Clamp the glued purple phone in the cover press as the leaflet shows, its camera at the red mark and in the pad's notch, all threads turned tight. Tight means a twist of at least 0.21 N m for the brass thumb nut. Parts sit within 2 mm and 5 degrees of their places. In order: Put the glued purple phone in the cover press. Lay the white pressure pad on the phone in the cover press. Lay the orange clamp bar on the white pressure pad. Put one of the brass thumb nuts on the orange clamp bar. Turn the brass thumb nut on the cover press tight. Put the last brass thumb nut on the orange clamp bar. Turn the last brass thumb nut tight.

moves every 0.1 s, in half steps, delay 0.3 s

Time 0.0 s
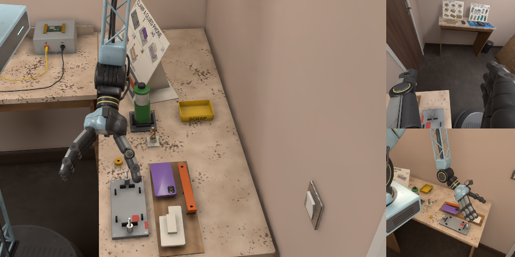C540 R454739490499550413400493498152t500408676i530590678m500590678r470590678e457593584

hold
R501496504503502493500t500503500i500497500m500497500r500497500
R503490512505506487500t500507500i500493500m500493500r500493500
R505480523511514473500t500510500i500490500m500490500r500490500
R510470535515522458500t500511500i500489500m500489500r500489500
R513464540520526451500t500509499i500490499m500490499r500490499
R514462544522530448500t500508499i500490499m500490499r500490499
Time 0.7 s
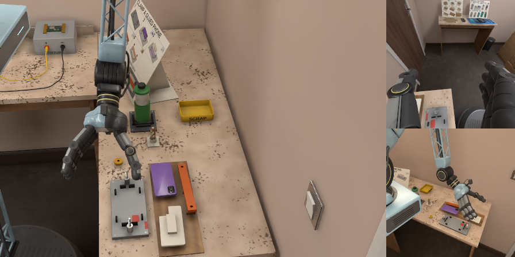C540 R454738492499552415400500501149t500412677i530585679m500585679r470585679e456591583

R512462545522532450500t500506500i500489500m500489500r500489500
R514462544522532452500t500506500i500489500m500489500r500489500
R514462544524534452500t500507500i500489500m500489500r500489500
R512462545525536454500t500508500i500488500m500488500r500488500
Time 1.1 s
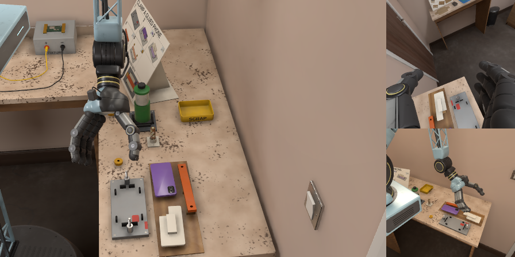C540 R457730501504563423409534523125t500423676i530572678m500572678r470572678e445576580

R511462543525538456500t500509499i500488500m500488500r500488500
R514464544528538457500t500509499i500490500m500490500r500490500
R514464544528538459500t500509500i500495500m500495500r500495500
R511462543528540461500t500510500i500496500m500496500r500496500
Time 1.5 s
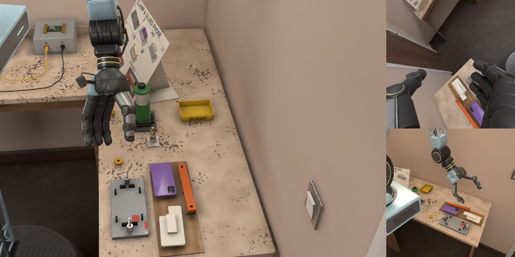C540 R460723511510573433435556551104t500431676i530558678m500558678r470558678e431562576

R511462543528542461500t500511500i500498500m500498500r500498500
R514464544529542463500t500501500i500498500m500498500r500498500
R514464546531542465500t500507500i500494500m500494500r500494500
R514464544532544467500t500499500i500499500m500499500r500499500
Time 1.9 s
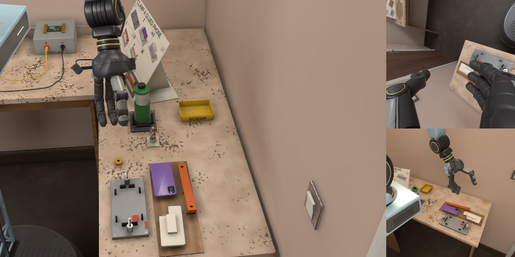C540 R463715521515582445472557577087t500441676i530551678m500551678r470551678e416550572

R513464542532546469500t500504500i500501500m500501500r500501500
R513464542533546472500t500503500
R514464544535546474500
R513464542535546474500
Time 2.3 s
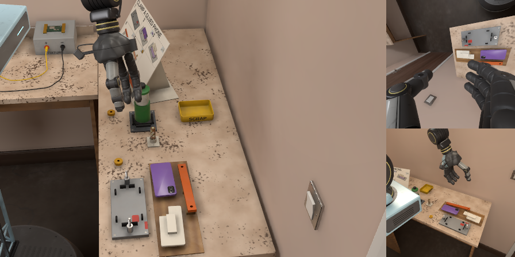C540 R466706532522588459518538591079t500445676i530548678m500548678r470548678e399542567

R511464543536546476500
R512464545536546478500
R514466544537548480500
R514466544537548482500
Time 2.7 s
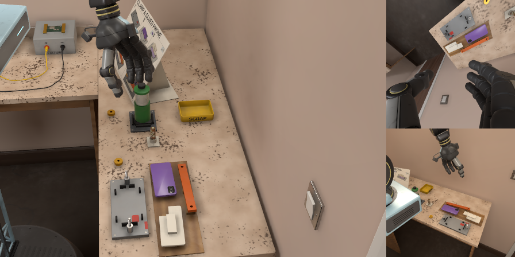C540 R469699542528592473554508584078t500448676i530550678m500550678r470550678e387537562

R514466544540546485500
R511466543540546487500
R511468541538544488500
R510472537535540490500
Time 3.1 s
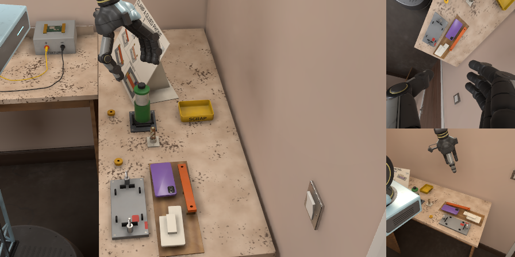C540 R472692550533593485577483562078t500448676i530550678m500550678r470550678e380535560

R508478529527530494500
R507486521520520496500
R503492512510510498500
hold
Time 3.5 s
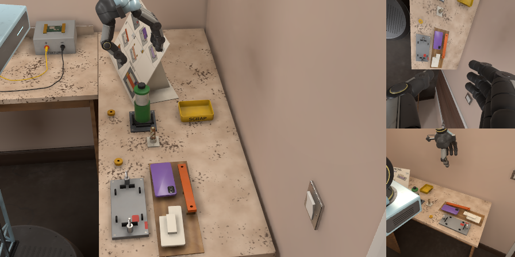C540 R474685559538592498589464528078t500448676i530550678m500550678r470550678e373534557

hold
hold
hold
R500504500
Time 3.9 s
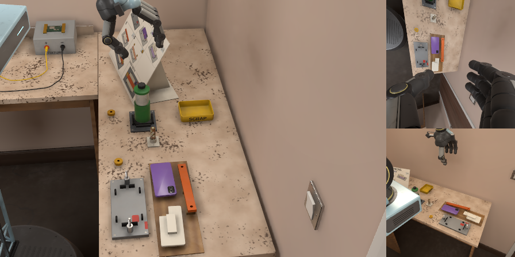C540 R475684561539592501590461520078t500448676i530550678m500550678r470550678e371534557

R500512500e502512500
R500522500e500524500
R500530500e498532498
R500534500e498538500
R500542500e500542500
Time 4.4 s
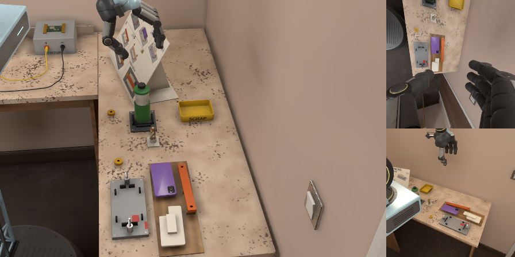C540 R475686561539592501590461520078t500448676i530550678m500550678r470550678e371536557

R500550502e506544501
R500554498e510544500
R500548500e504544501
R500544500e500544500
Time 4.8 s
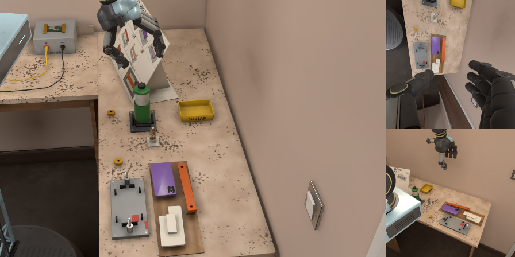C540 R475693561539592501590461520078t500448676i530550678m500550678r470550678e371542557

R498542500e500544500
R500542498e500542500
R500540500e498542500
R500542500e500542500
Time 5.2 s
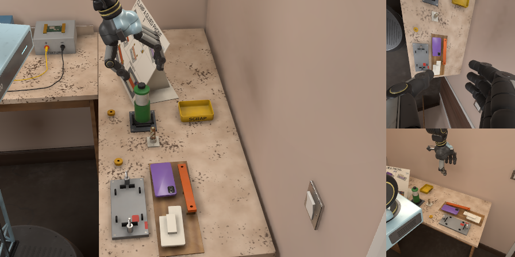C540 R475703561539592501590461520078t500448676i530550678m500550678r470550678e373551557

R500540500e500542500
R500542500e502542500
R500542500e500542500
R500542500e498542500
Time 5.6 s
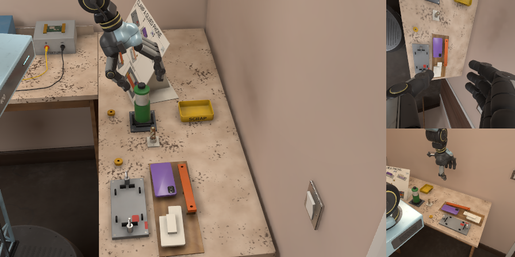C540 R475713561539592501590461520078t500448676i530550678m500550678r470550678e373563557

R500542500e500544500
R500542498e500542498
R500540498e498542498
R500542500e500542500
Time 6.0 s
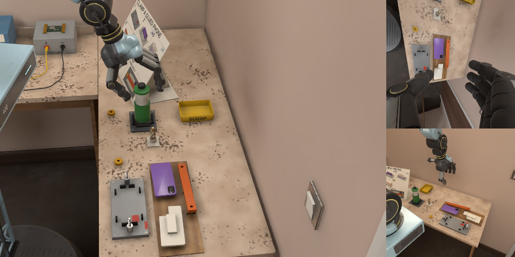C540 R475721561539592501590461520078t500448676i530550678m500550678r470550678e373569557

R500542500e500542500
R500544500e500542500
R500544500e500544500
R498544500e500544500
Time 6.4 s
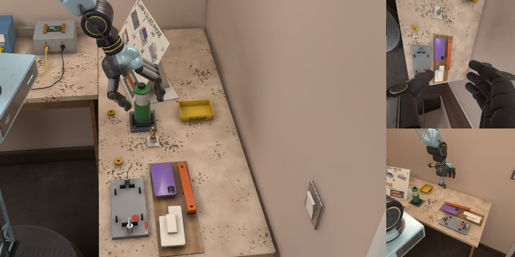C540 R475730561539592501590461520078t500448676i530550678m500550678r470550678e373578557

R500542500e498542500
R500540500e498542500
R500542500e500542500
R500542500e500542500
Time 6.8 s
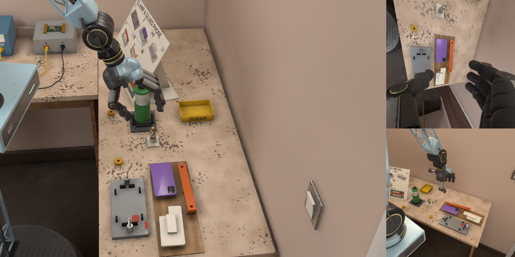C540 R475741561539592501590461520078t500448676i530550678m500550678r470550678e373590557

R500540500e498542500
R500540500e498542500
R500542500e500542500
R500542500e498542500
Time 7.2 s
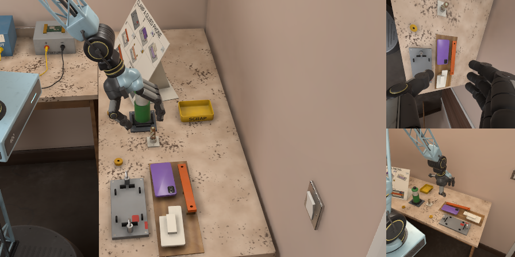C540 R475750561539592501590461520078t500448676i530550678m500550678r470550678e373599557

R500534500e492542500
R498526500e487538499
R500518500e492526500
R500510500
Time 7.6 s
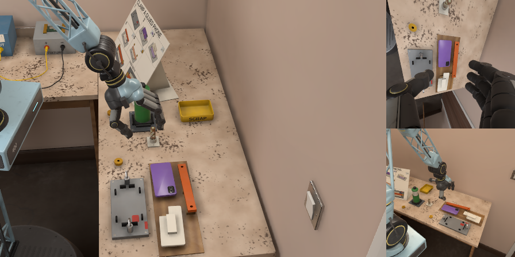C540 R475758561539592501590461520078t500448676i530550678m500550678r470550678e372608557

hold
hold
hold
hold
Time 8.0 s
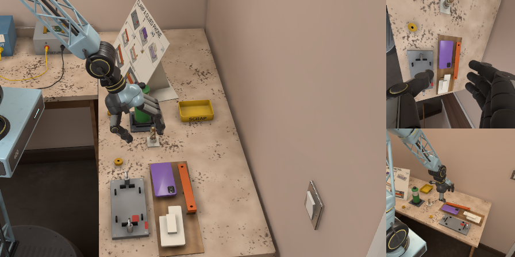C540 R475761561539592501590461520078t500448676i530550678m500550678r470550678e371611557

R508514498501500506500
R518530498502502510500
R532550497501502516500
R538564496499502523500
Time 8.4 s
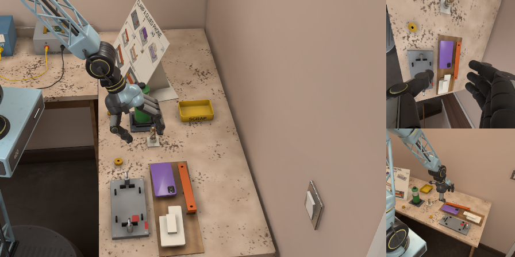C540 R475762561538592501591462520078t500448676i530550678m500550678r470550678e373611557

R544570495499502525500
R544572497499502525500
R538572498499502525500
R534574497501502524500
